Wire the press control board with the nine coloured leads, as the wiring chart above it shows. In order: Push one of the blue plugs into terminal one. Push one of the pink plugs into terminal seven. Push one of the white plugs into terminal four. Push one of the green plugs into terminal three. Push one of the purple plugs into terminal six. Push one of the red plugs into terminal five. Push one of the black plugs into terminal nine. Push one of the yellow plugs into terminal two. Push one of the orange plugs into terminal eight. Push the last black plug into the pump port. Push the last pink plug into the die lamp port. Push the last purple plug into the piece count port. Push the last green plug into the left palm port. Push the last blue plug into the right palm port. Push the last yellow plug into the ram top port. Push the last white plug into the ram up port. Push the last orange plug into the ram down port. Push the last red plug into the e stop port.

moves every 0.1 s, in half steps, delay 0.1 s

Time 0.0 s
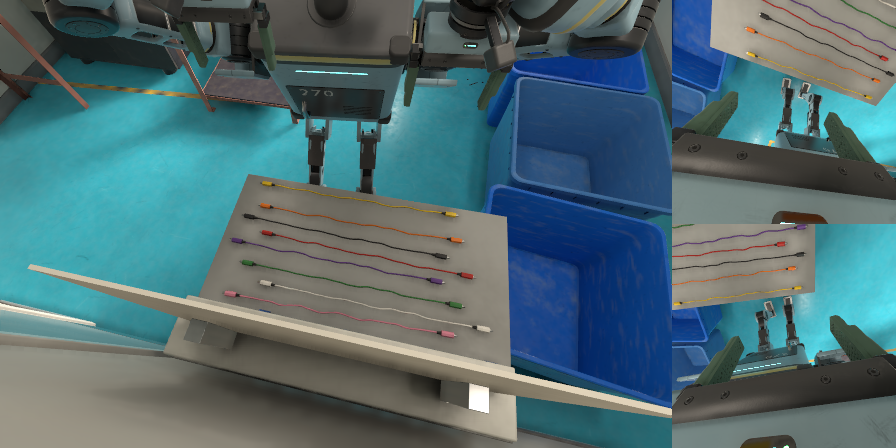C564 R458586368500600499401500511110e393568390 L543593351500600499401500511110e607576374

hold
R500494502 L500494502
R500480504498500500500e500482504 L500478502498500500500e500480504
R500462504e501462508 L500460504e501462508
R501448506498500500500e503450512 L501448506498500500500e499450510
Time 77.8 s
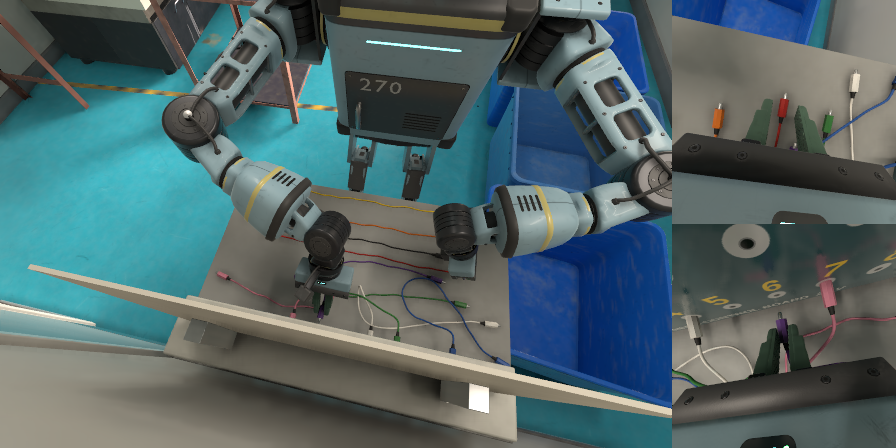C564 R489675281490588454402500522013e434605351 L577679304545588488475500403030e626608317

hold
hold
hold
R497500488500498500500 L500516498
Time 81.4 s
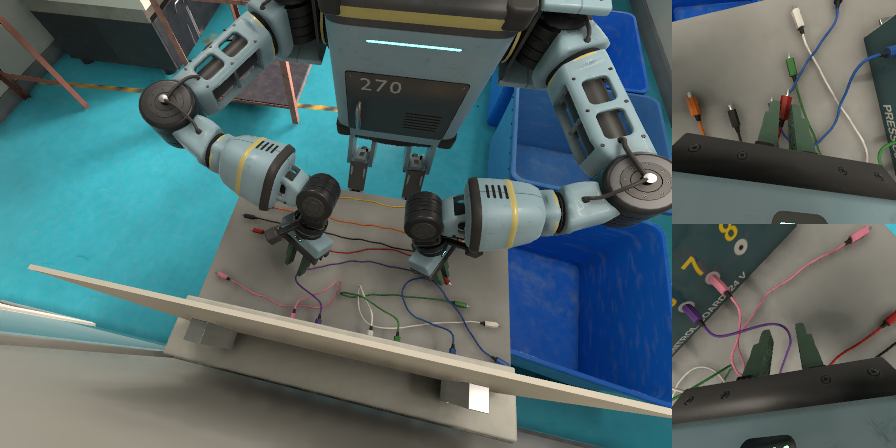C564 R472670307467588466429501571030e423604359 L555674298535588469432500427013e612605313

R456504553500538500500 L427492483500538500500
R456504553500538502500 L427492483500538502500
R456504553500538502500 L429490483498538502500
R456504553500536500500 L429490485498536502500
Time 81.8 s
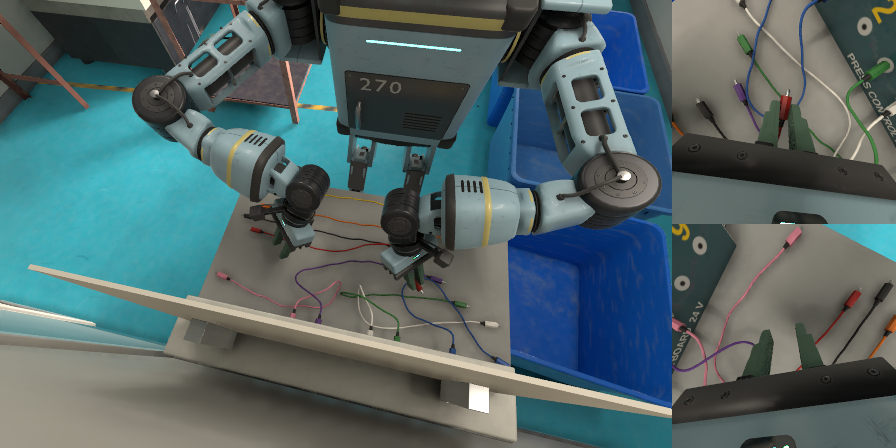C564 R462671318459588477453500588030e418605364 L539672294524588460414500449013e602603312

R457504555502536500500 L427492485500536500500
R457504555502538500500 L425490486500538500500
R459504554500538500500 L425490484500538500500
R459506554500538502500 L427492483500538502500
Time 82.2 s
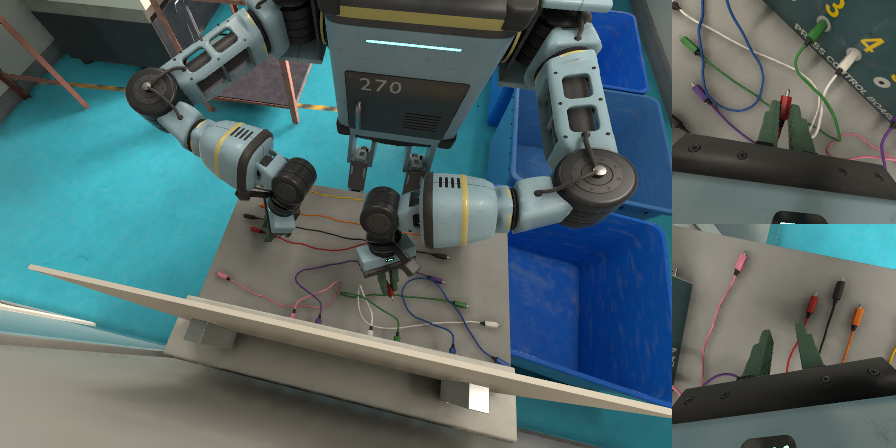C564 R452672329454588490479500598030e412607372 L523670291512588455403501475013e592601313

R458508552500538502500 L430494481500538502500
R460512552500536500500 L431498476500538502500
R460520552500536500500 L438508469500538500500
R462526549500536500500 L448520460498536500500
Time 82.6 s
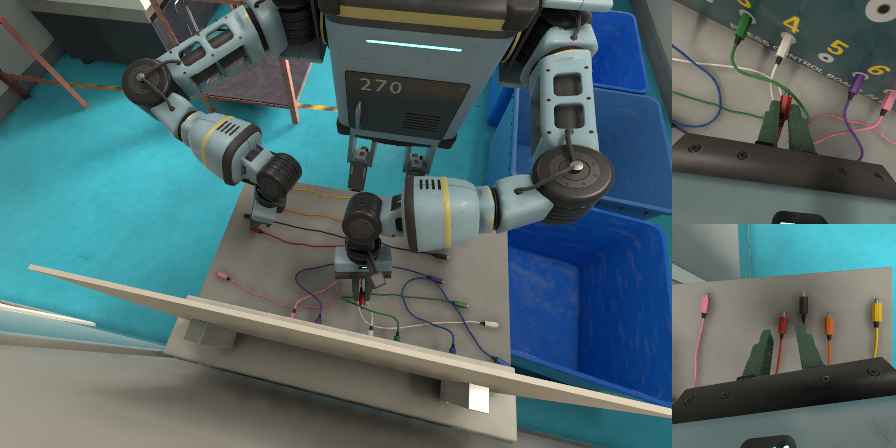C564 R443674341453588503507501600030e406608380 L508669286499589454400500504013e584600314

R468530540502528500500 L464526457498526502500
R476530530502518500500 L479526462500518502500
R487520517 L493516477
hold
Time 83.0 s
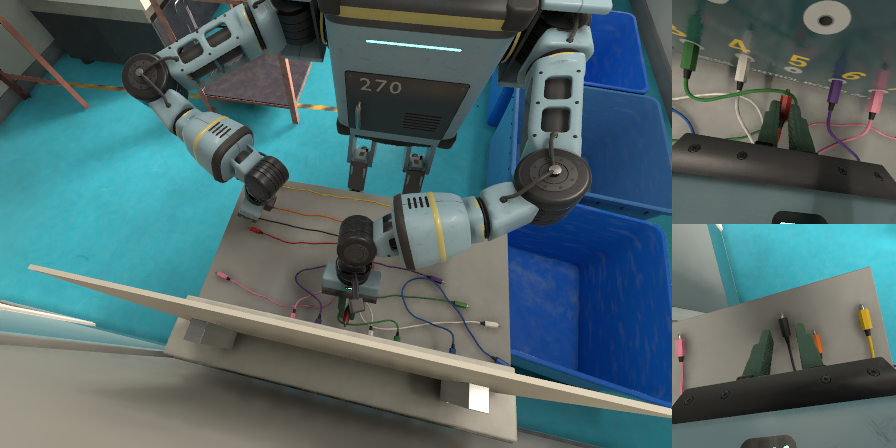C564 R437681349455588512525500597030e403610388 L501674277490589455402500521013e580604315

hold
L500500500
hold
hold
hold
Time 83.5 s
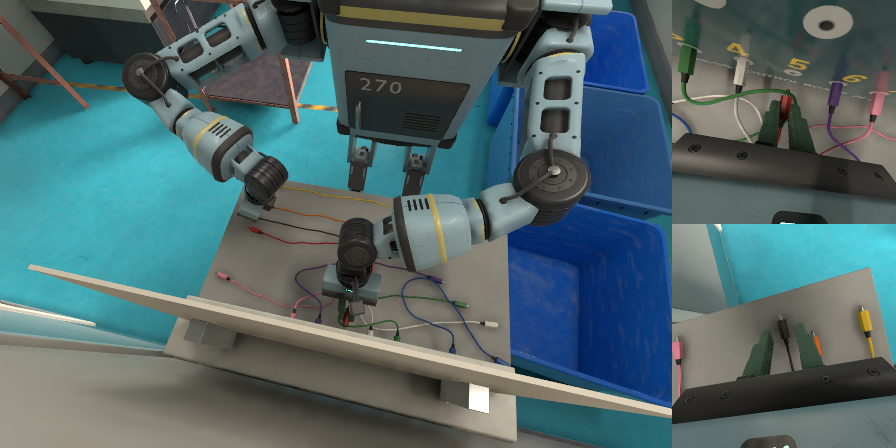C564 R437681349455588512525500597030e403610389 L501674277490588454402500521013e580604315

L498500500
hold
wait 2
R498512498500498500500 L498500490498502500500
R495524495500496500500 L494498483
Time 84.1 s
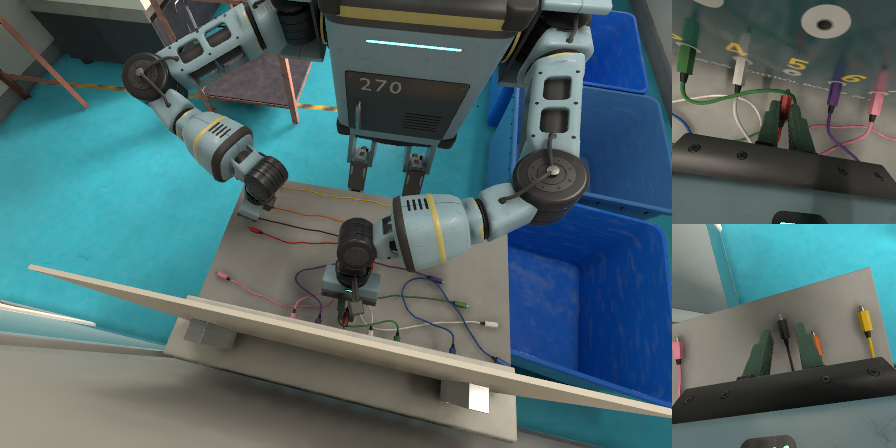C564 R437681349455588512525500597030e403610388 L501674277490588454402500521013e580604315

R497534497 L494498481
R500538498 L494498483
R498532500e505508493 L497500484
R498522500498500500470 L496500482
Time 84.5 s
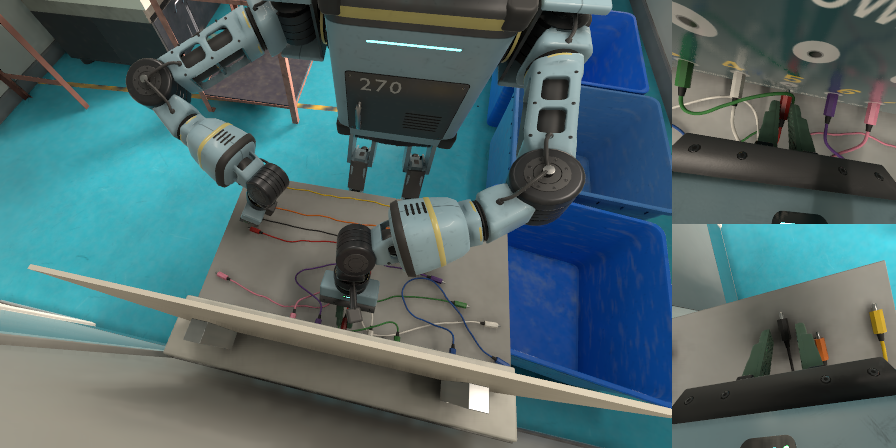C564 R436687348455588511523500597030e404613388 L500674273490588454402500522013e578604316

R500510498 L496500482
L495500479
R500506500502500500500 L492500473
L491500469
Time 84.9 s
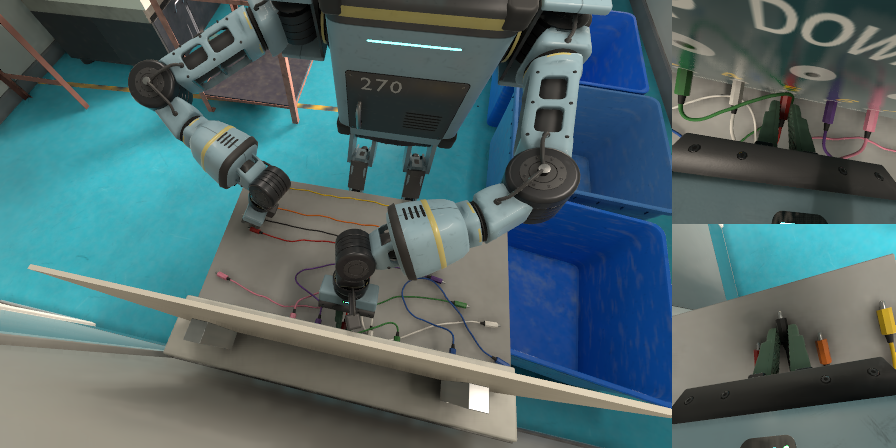C564 R436690348454588510523501597012e404613387 L500674271490589455402500522013e577605316

L494500471
L494500475
L497502486
L500502498
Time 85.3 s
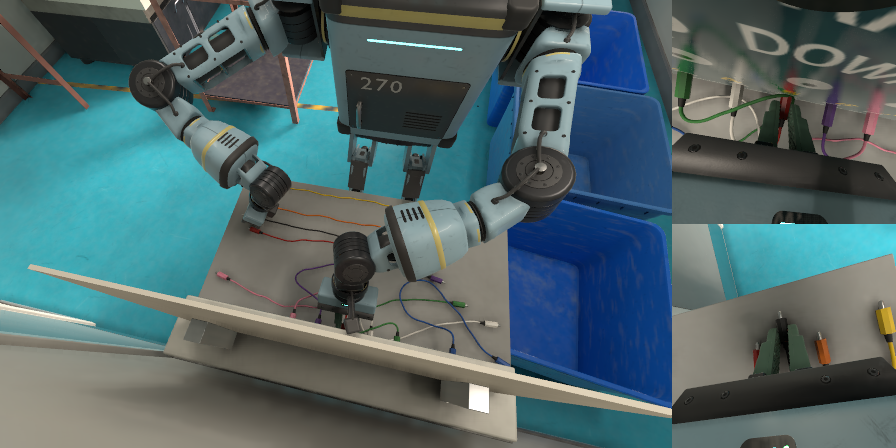C564 R436690349454588511523501597012e404613387 L500674271491589456402501522013e576605317

L500502502
hold
hold
L498500502
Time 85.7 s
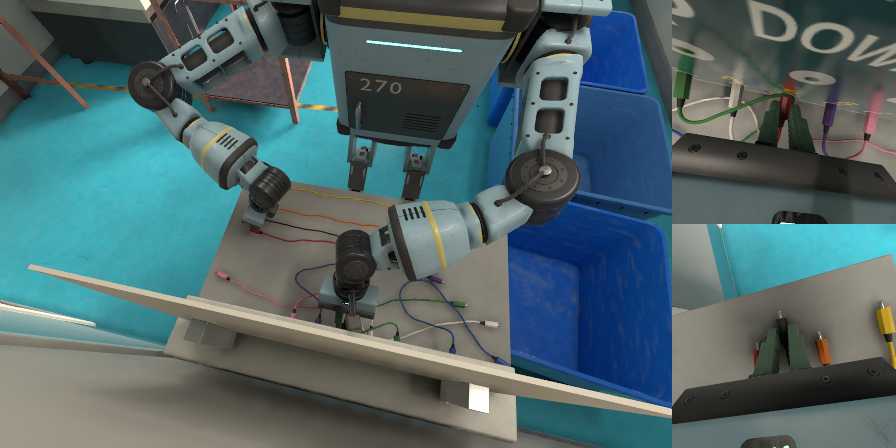C564 R436690348454588511523500597012e404613387 L500674271489588453403500522013e577605316

hold
L499500504
hold
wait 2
L502500510
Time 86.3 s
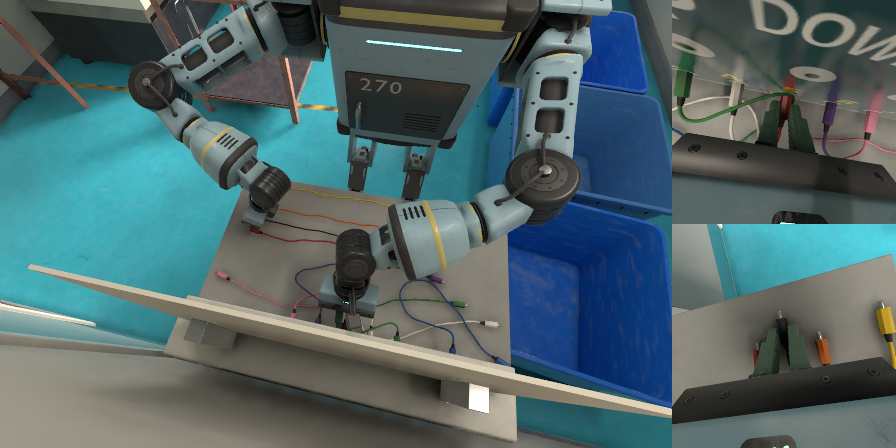C564 R436690348454588511523500597012e404613387 L500674271490588453402500522013e577605316

L504500520
L507500531
L508500537
L504498518
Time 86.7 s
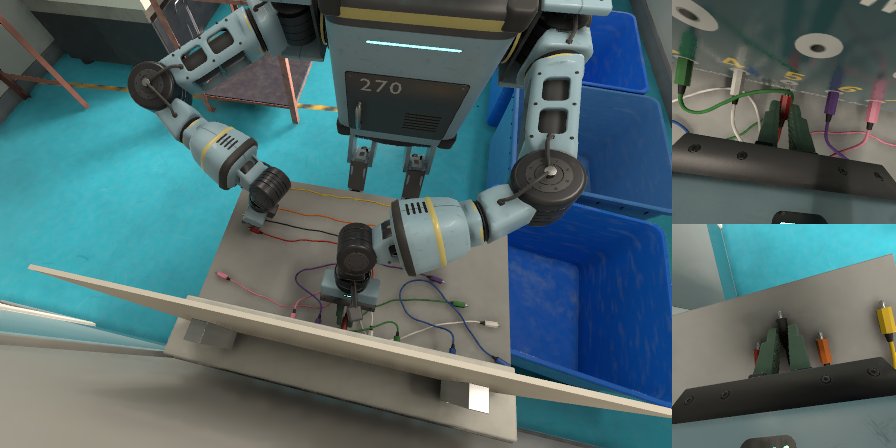C564 R436690348454588511523500597012e404613387 L501674275489588454403500522013e579604315

hold
hold
hold
L496500491498502500500
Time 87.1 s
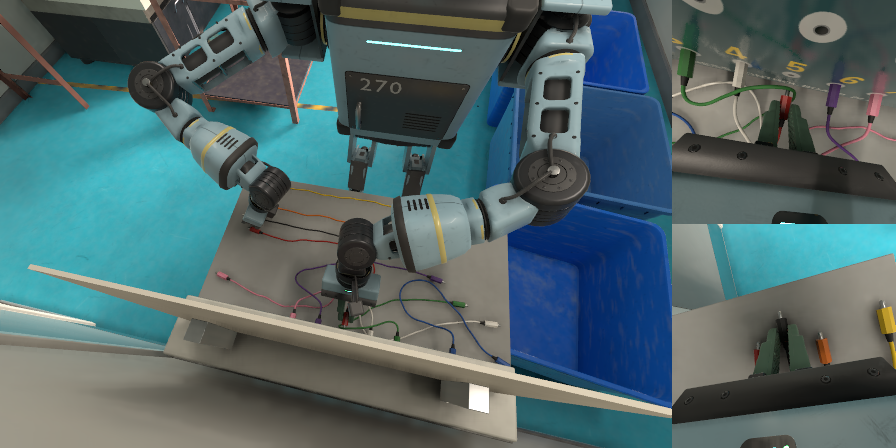C564 R436690348454588511523500597012e404613387 L501674277490588454402500522013e580604315

L494500483
L496502480
L496500482
L494500483498500500500
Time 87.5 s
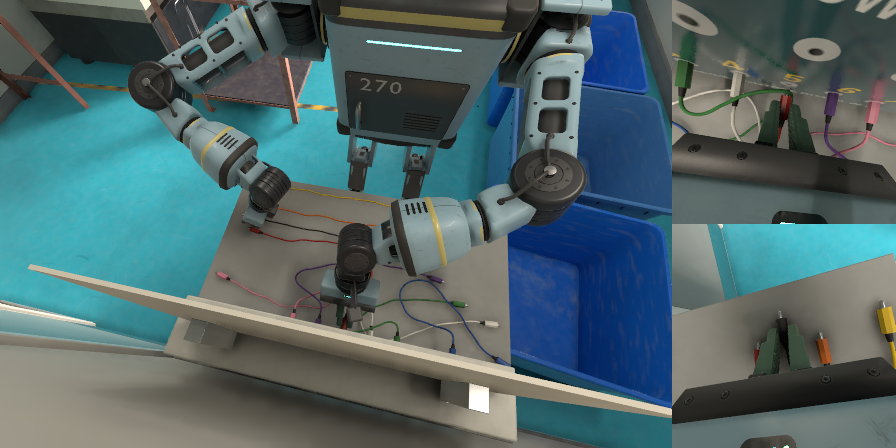C564 R436690348454588511523500597012e404613387 L500674273489588453403500523013e579604315

L494500483
L494500483
L493500477
L492498471
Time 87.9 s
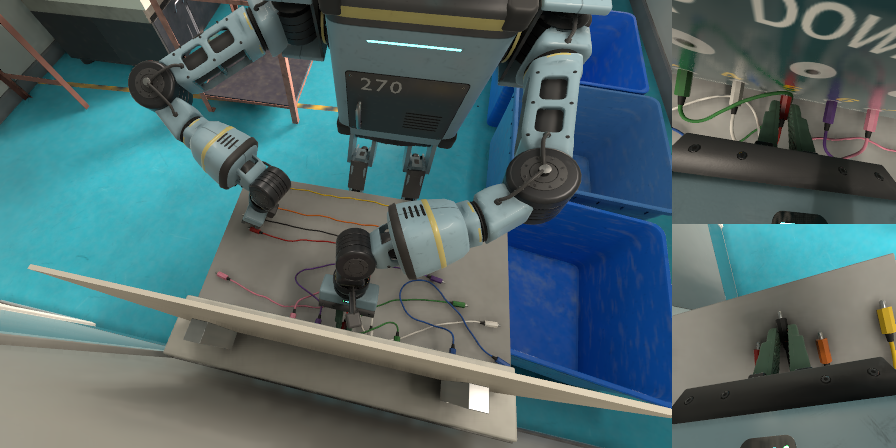C564 R436690348454588511523501597012e404613387 L500674271490588453403501523013e577605316

L491498467
L491498469
L492500471
L494500481
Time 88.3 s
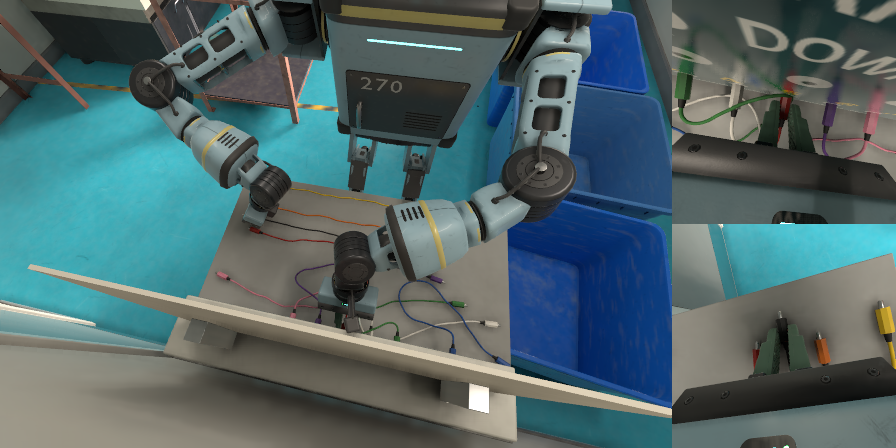C564 R436690349454588510523501597012e404613387 L500674271491589455403501522013e576605316

L495500489
L496500491
hold
hold
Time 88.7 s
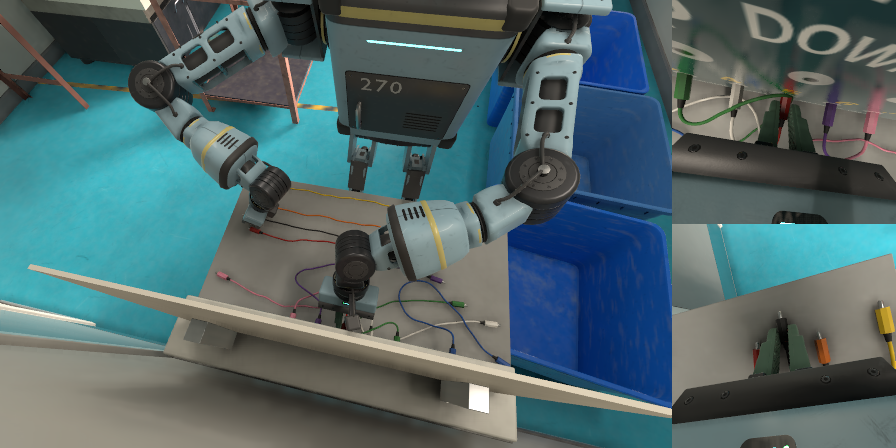C564 R436690349454588511523500597012e404613387 L500674271490588453403501523013e577605316

L497500497
L498500500
L498500502
hold
hold
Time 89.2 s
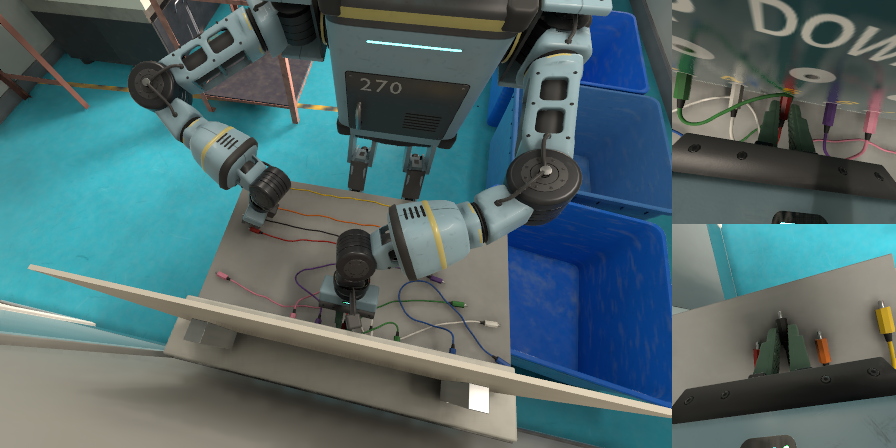C564 R436690348454588511523500597012e404613387 L500674271489587452403500523013e577605316

hold
L500500508
L501500516
L504500528
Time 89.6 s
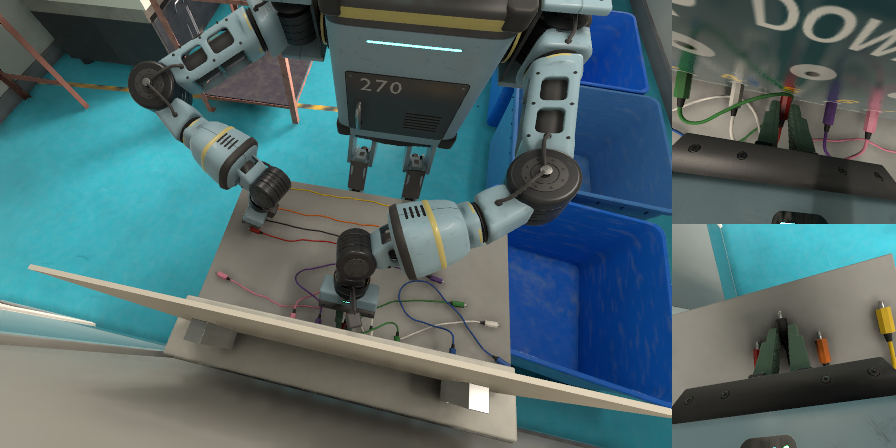C564 R436690348454588511523500597012e404613387 L500674271489587452403500523013e578605316

L506500538
L504500528
hold
hold
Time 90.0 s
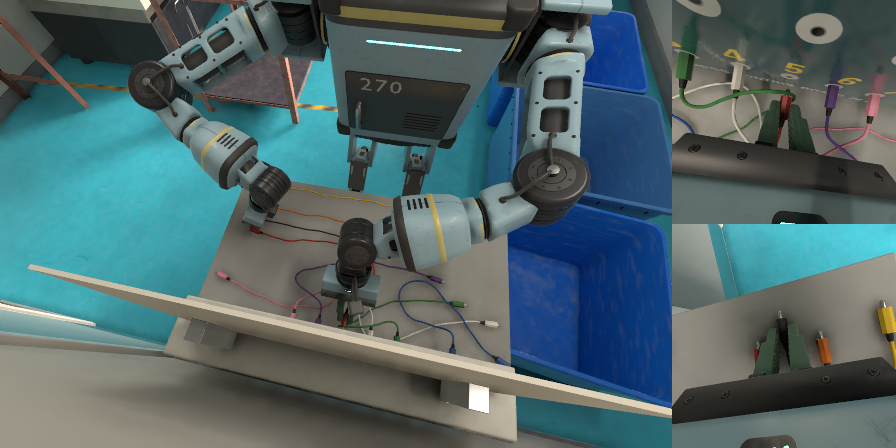C564 R436690348454588510523501597012e404613387 L501674276489587452403500523013e580604315

hold
L483512506502500500500
L467522507
L469522497
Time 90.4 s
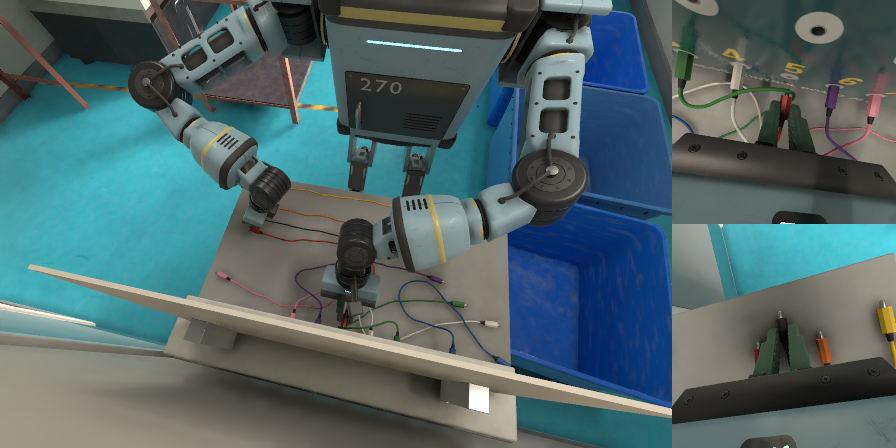C564 R436690348454588511523500597012e404613387 L500675276489588453403500523013e578605316

L482514483
L494508483500496500500
L501504487500490500500
L512502491500480500500
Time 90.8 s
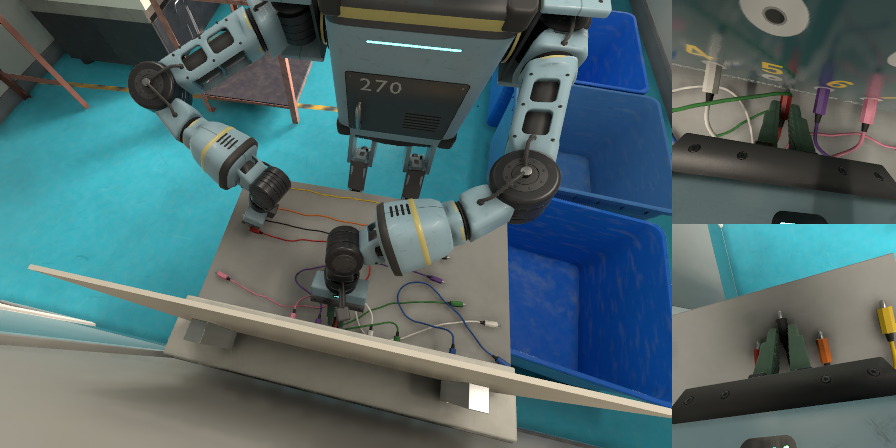C564 R436690348454588511523500597012e404613387 L495679274490588453402500522013e572608318

L519500494500470500500
L523500495500464500500
L525500494500462500500
L528500498500464498500
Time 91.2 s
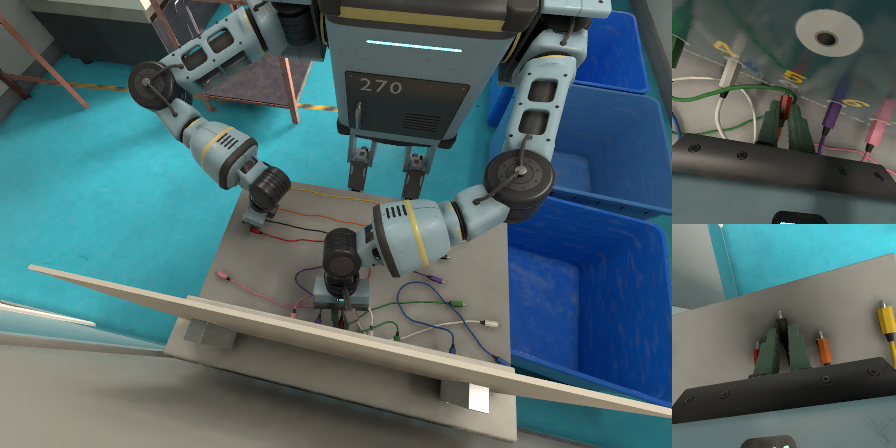C564 R436690348454588511523500597012e404613387 L499679273499588452400500502013e571608319

L527500502500468498500
L524500509500472500500
L521500512500476500500
L514498507
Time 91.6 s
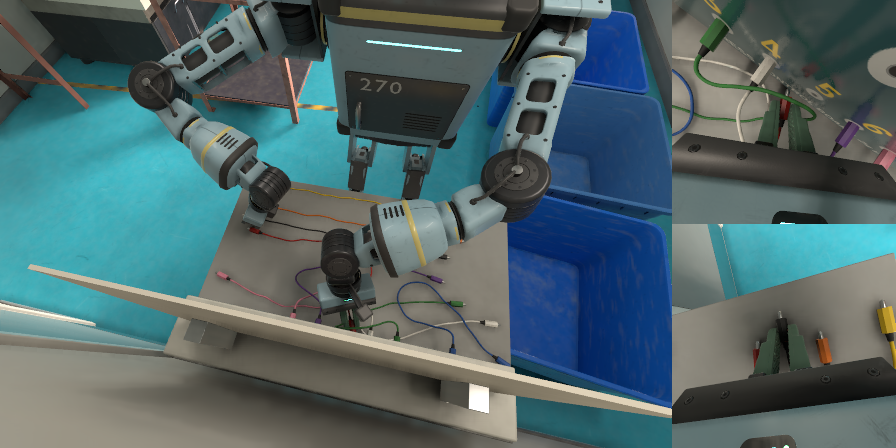C564 R436690348454588511523500597012e404613387 L505679274511588453403500477013e570608319

hold
L500500500
hold
L500498502
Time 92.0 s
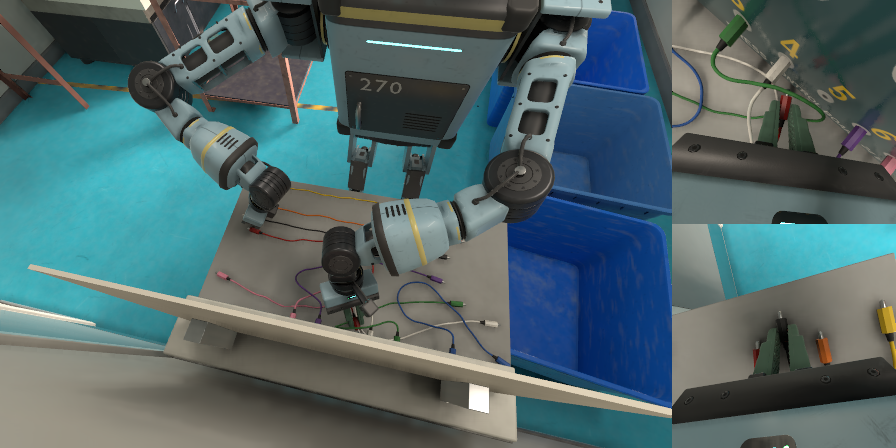C564 R436690348454588511523500597012e404613387 L507678275514588454404500472013e571608319

L509482514500514500500
L522464528500530500500
L542460540500536500500
L555470545502536500500
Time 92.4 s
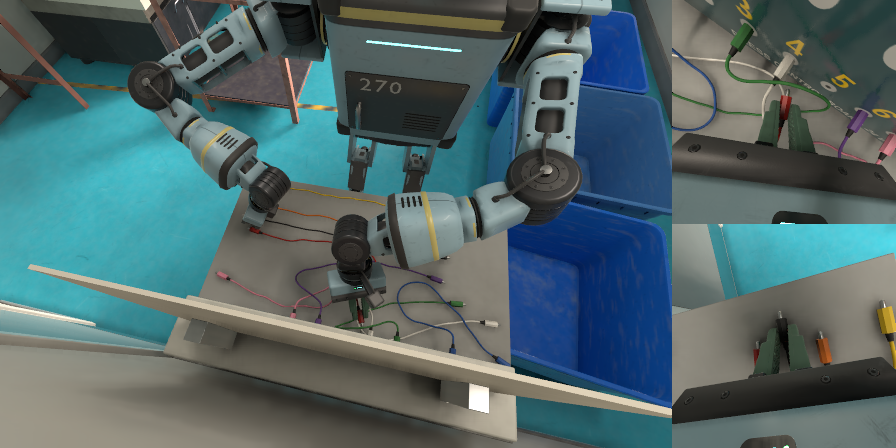C564 R436690348454588511523500597012e404613387 L510673279507587452401500486013e578605316

L562498540502538500500
L559526528502536500500
L539552508502532500500
L513562487500528500500
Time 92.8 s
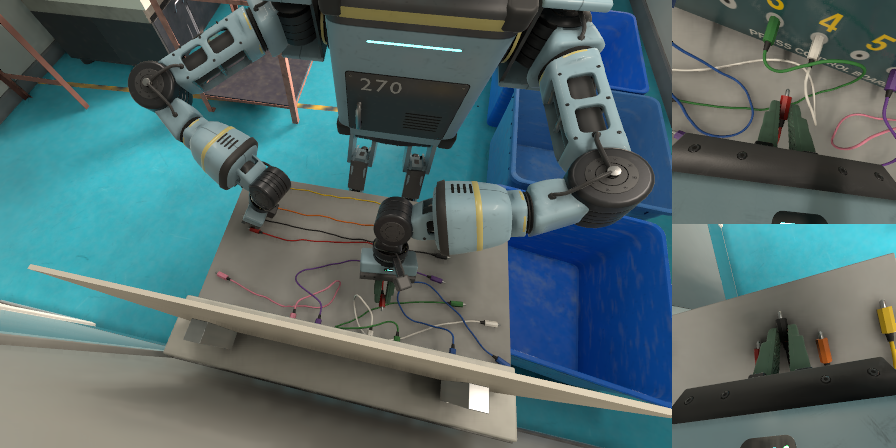C564 R436690348454588511523500597012e404613387 L523674286494588452401500513013e597600312

L497560470500516500500
L492546465500506500500
L492534473
L495526487
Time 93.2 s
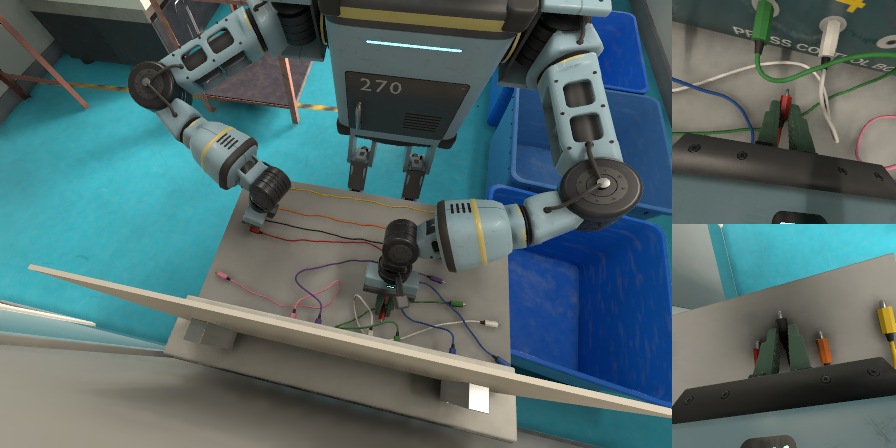C564 R436690348454588511523500597012e404613387 L522686280489588453403500523013e599607313

L499514506
L506504525
L509500543
L509500551
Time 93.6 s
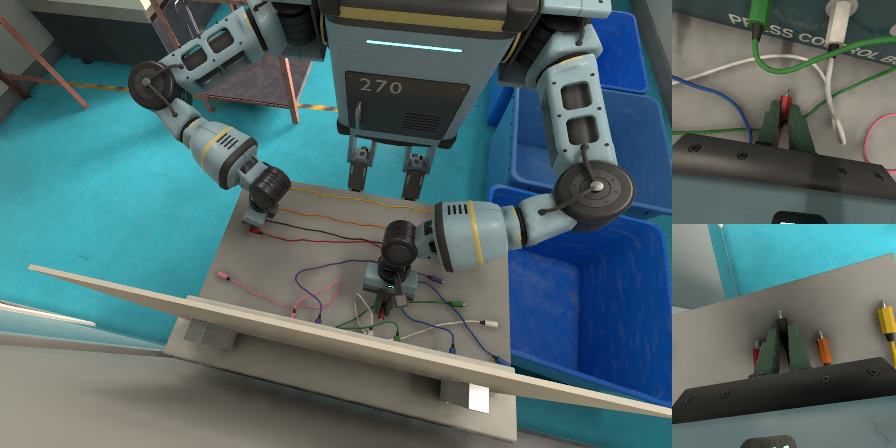C564 R436690348454588511523500597012e404613387 L523689283489588453403500523013e599609313

L510502555
L510502555
L510500553
L506498548
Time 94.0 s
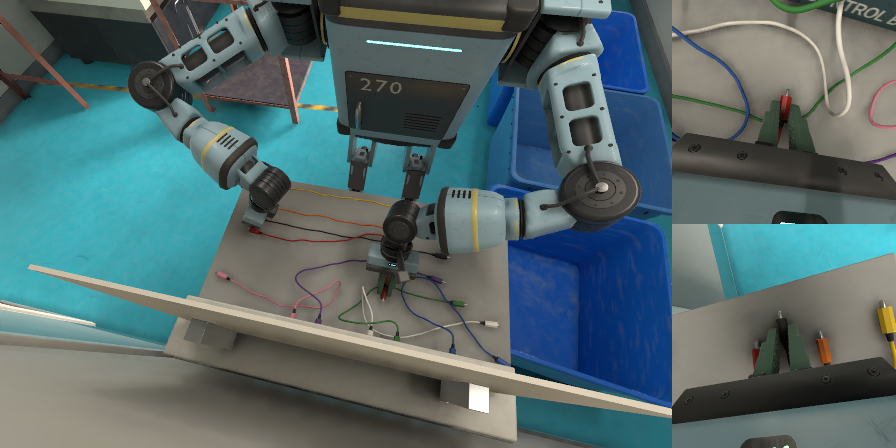C564 R436690348454588511523500597012e404613387 L525689295489587453403500523013e601609313

L502484528
L493466504
L476446483
L455432471
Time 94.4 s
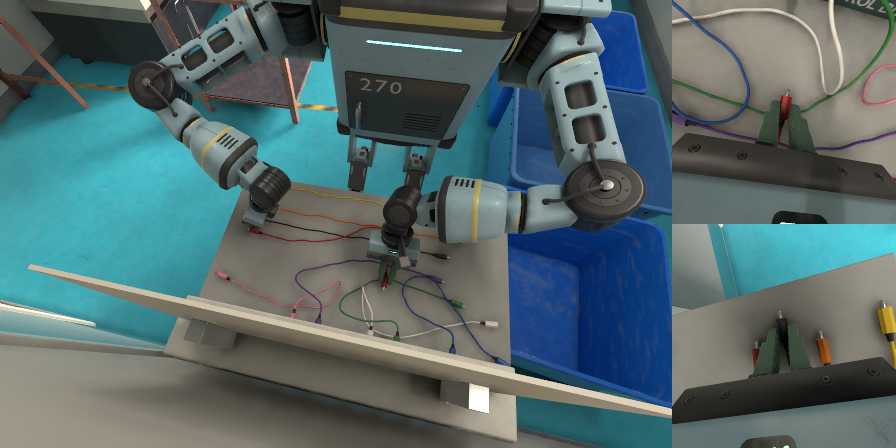C564 R436690348454588511523500597012e404613387 L525684300489588453403500523013e602608313

L436436459
L423450447
L424476441
L431498439
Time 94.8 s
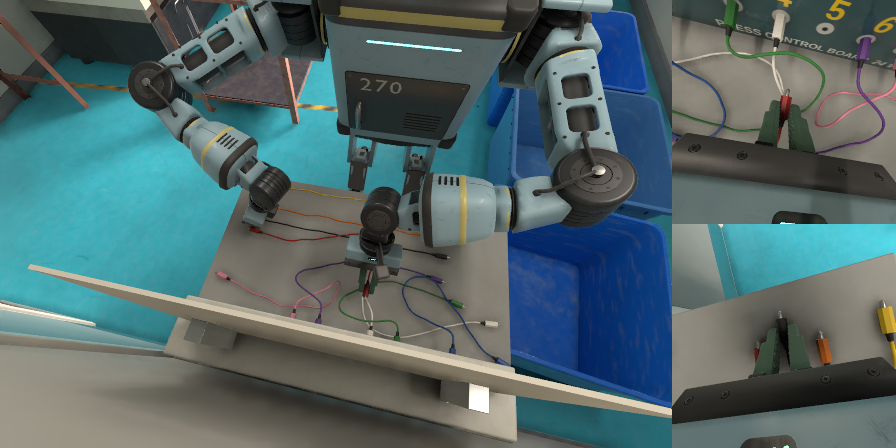C564 R436690348454588511523500597012e404613387 L511671290489588453403500523013e592601313

L452514447
L473520459
L489514478
hold
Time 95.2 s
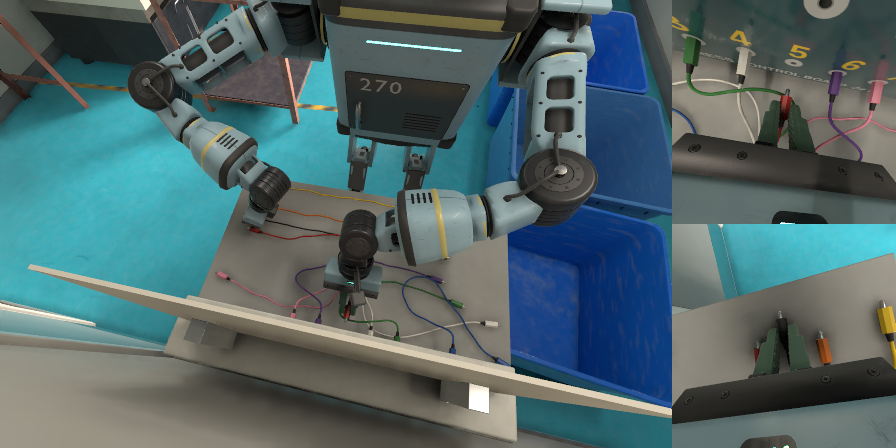C564 R436690348454588511523500597012e404613387 L502674280489588453403500523013e581603315

hold
L499492494
L495482487
L493486479502498500500
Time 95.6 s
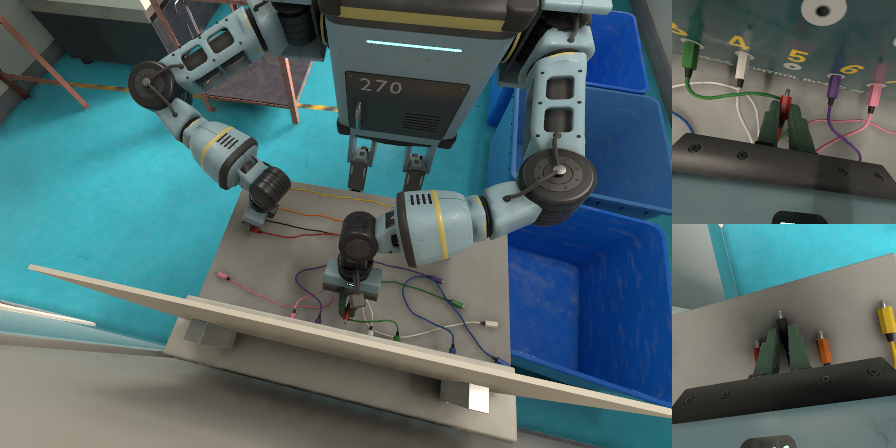C564 R436690348454588511523500597012e404613387 L502672279489588453403500523013e581603315

L492498475
L495508479500500500500
L497514486
L496516493
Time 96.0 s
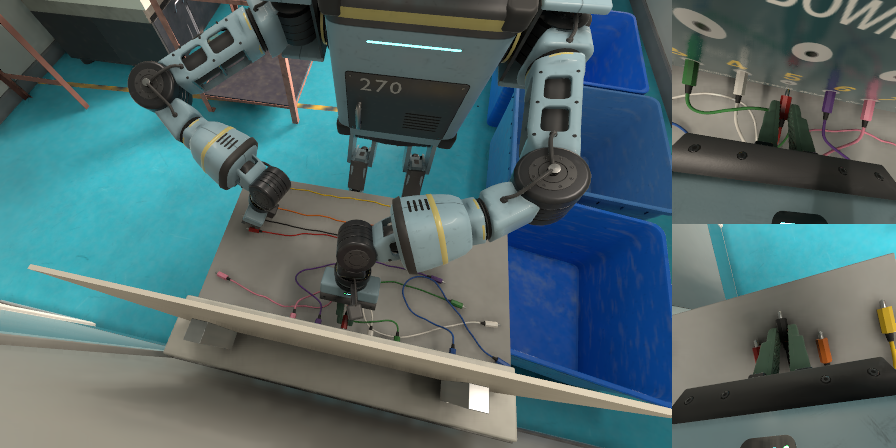C564 R436690348454588511523500597012e404613387 L501672274490588454403500522013e579603315

L497512495
L499504494
L498500492
L497500488
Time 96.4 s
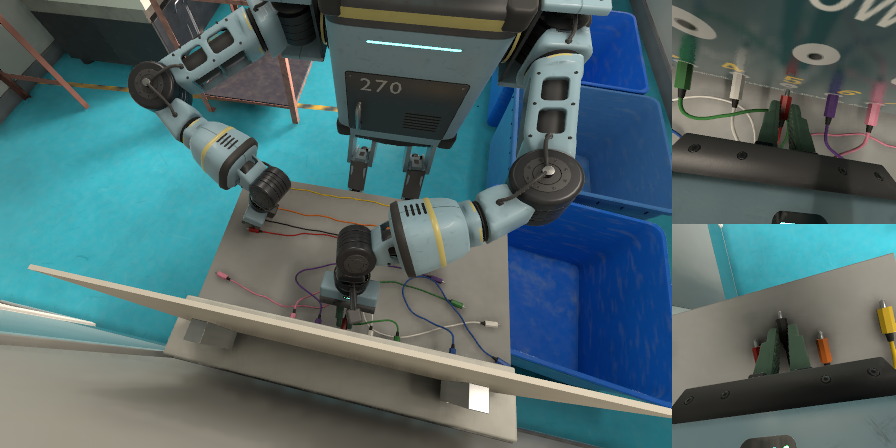C564 R436690348454588511523500597012e404613387 L500674273490588454403500522013e578605316

L495502485
L494502481
L493500477
L492500473
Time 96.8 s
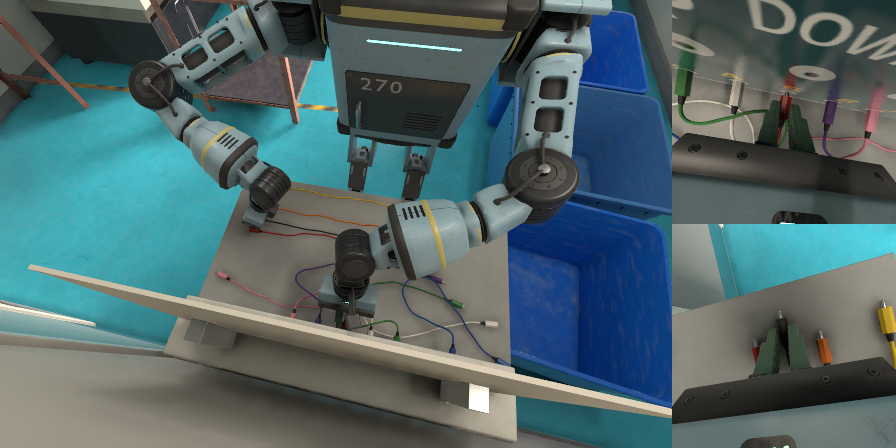C564 R436690348454588510523501597012e404613387 L500674271490589455402501522013e577605316

L493500469
L494500471
L495500477
L497502484
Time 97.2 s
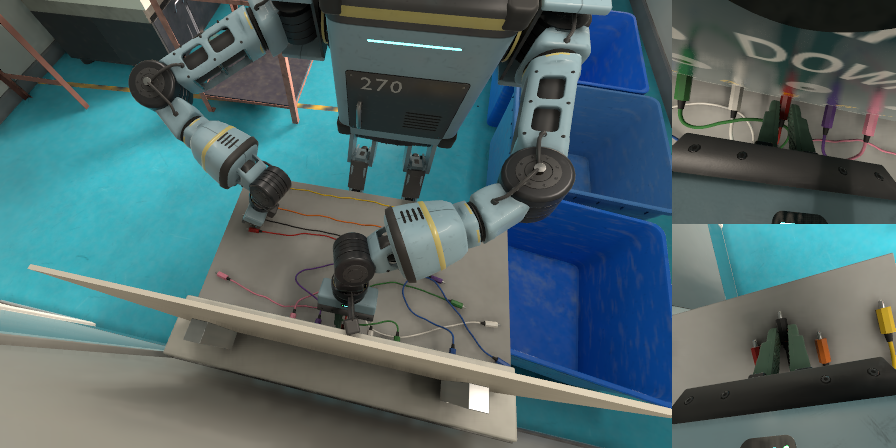C564 R436690349454588510523501597012e404613387 L500674270491589456402501522013e575605317

L498502492
L499502494
hold
hold
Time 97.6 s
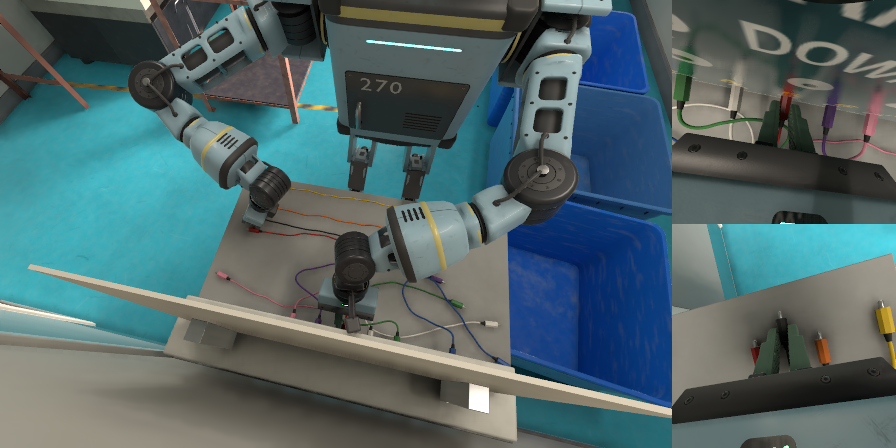C564 R436690349454588511523500597012e404613387 L500674270490588454403500522013e576605316

L498502498
L498502500
L498502502
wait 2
L496502491
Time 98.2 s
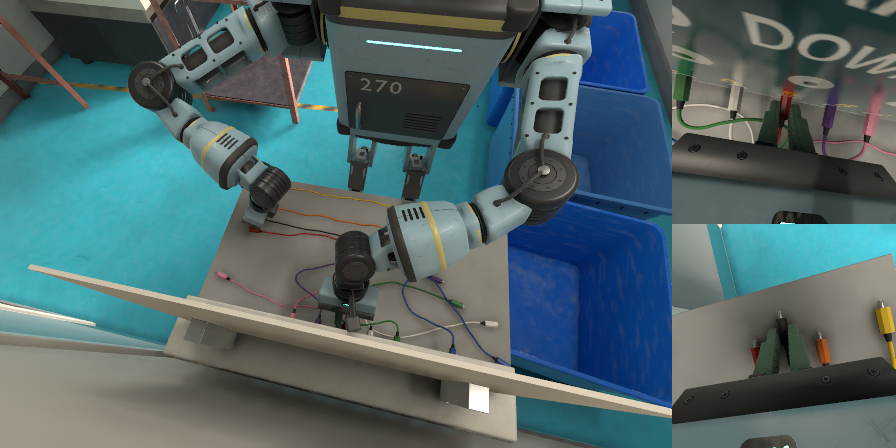C564 R436690349454588511523500597012e404613387 L500674270490588453403500522013e577605316

L494502481500500500517
L495502487
R498502498 L502502508500500500515
R497486497500492500500 L512490536
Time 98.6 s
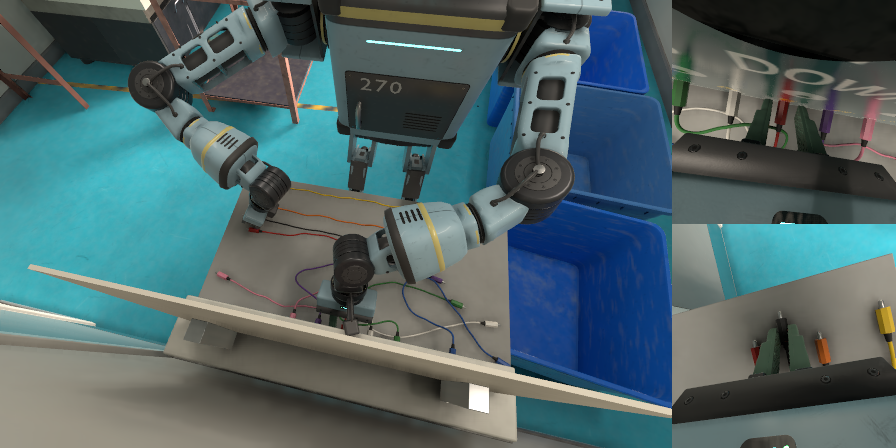C564 R436690348454588511523500597012e404613387 L499674269490588454402500522035e575605317

R499464494500484500500 L519478557500496500500
R501452485500474500500 L529474565500482500500
R503454477500466500500 L539482565500468498500
R507462466500462500500 L546488560497462497500
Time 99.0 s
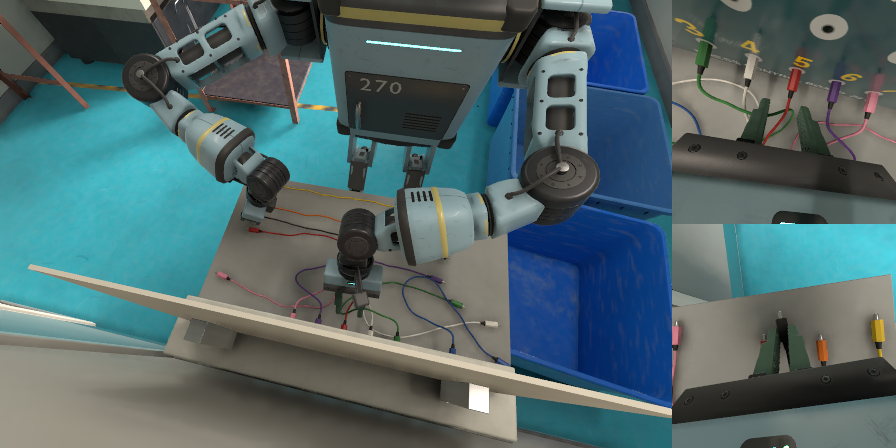C564 R436682346453588504508500600012e403610388 L504670281494588452401500513036e581602314

R509470457500460500500 L549494557497460497500
R510478451500462500500 L552500552499460496500
R511482448500462500500 L556504549500460498500
R511488448500462500500 L557504547500462498500
